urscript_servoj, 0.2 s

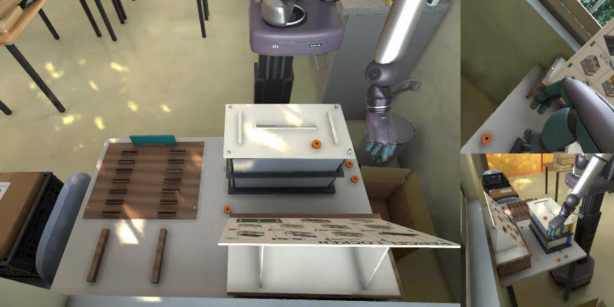R joints -73 61 -28 118 14 -20 40, 398 273 224, 0 0 -100, 99 16 0, 32, tips 15 23 125, 24 70 125, 6 70 125, -10 40 66, -21 39 60. Torso joints 929. Base. Camera 887 -115 917, -57 -7 -82, -3 100 -6
servoj([-1.2687, 1.0595, -0.4930, 2.0614, 0.2494, -0.3444, 0.6894])
rq_move(171)
set_thumb([0.015, 0.023, 0.125])
set_index([0.024, 0.070, 0.125])
set_middle([0.006, 0.070, 0.125])
set_ring([-0.010, 0.040, 0.066])
set_little([-0.021, 0.039, 0.060])
set_torso([0.929])
set_base([0.000, 0.000, 0.0000])

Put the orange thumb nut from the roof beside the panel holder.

servoj([-1.0938, 0.8704, -0.4754, 2.1976, 0.0194, -0.4134, 0.6143])
set_ring([-0.010, 0.041, 0.066])
set_base([0.000, 0.000, -0.0004])
